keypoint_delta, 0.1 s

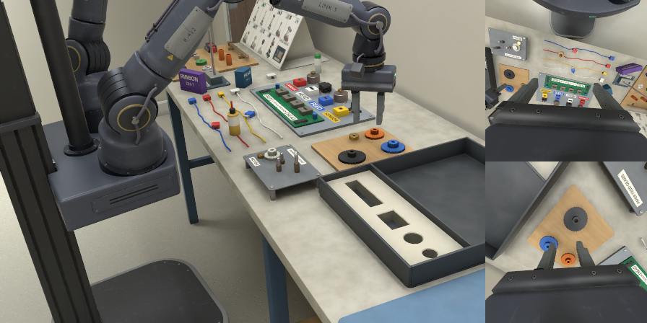R 235 519 1126, 0 100 0, -93 -1 38, 40. L -79 269 1341, 0 100 0, -47 0 88, 110. Camera 616, -5 47 88, 100 10 0

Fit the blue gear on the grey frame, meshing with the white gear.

R542510506503500501501501496 L500500500
